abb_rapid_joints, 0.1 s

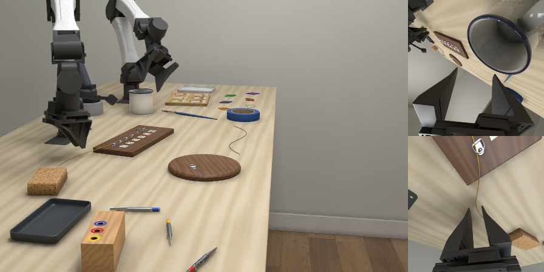R joints -64 -5 128 54 95 55, 177 -493 37, -5 -9 -99, 87 -49 0, 24. L joints 48 -29 144 13 76 30, 215 37 109, 33 -73 -60, 52 67 -52, 75. Camera 753 -1812 432, -18 95 -26, 98 19 1
T_ROB_R: MoveAbsJ [-64.1,-5.1,128.0,53.5,94.9,55.0], vmax, fine, tool0;
T_ROB_R: g_MoveTo 24.1;
T_ROB_L: MoveAbsJ [47.5,-28.6,144.4,12.8,75.7,29.9], vmax, fine, tool0;
T_ROB_L: g_MoveTo 75.0;

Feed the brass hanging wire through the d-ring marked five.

T_ROB_R: MoveAbsJ [-66.3,-3.9,128.0,52.5,94.0,56.5], vmax, fine, tool0;
T_ROB_R: g_MoveTo 24.4;
